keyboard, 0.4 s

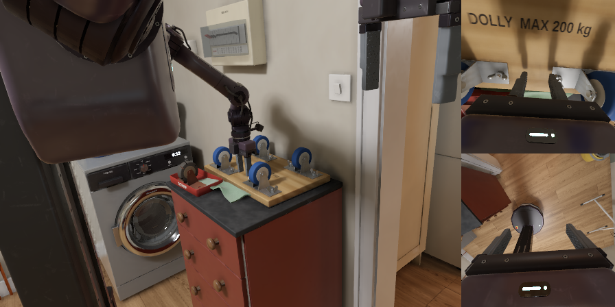R 196 72 391, 0 100 0, 23 0 -97, 110. L 1 456 1112, -1 100 0, 52 0 -85, 42. Base. Camera 513, -4 33 94, 99 11 0

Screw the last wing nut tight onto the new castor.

L> d7 r16 s21
